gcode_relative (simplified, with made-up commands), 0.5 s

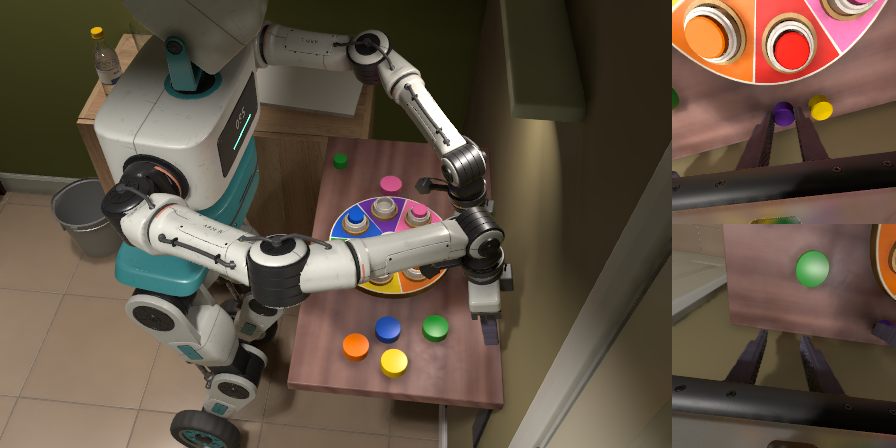R 657 -201 86, 24 3 -97, -11 99 0, 49. L 625 -17 29, 24 -1 -97, 5 100 0, 31. Base. Camera 527 -854 1094, -14 62 -77, 97 22 0

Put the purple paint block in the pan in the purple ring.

T1 G91 G1 X-4.2 Y33.4 Z2.7
T2 G91 G1 X-22.9 Y10.1 Z49.3 A0.1 B0.0 C1.9 S22.6
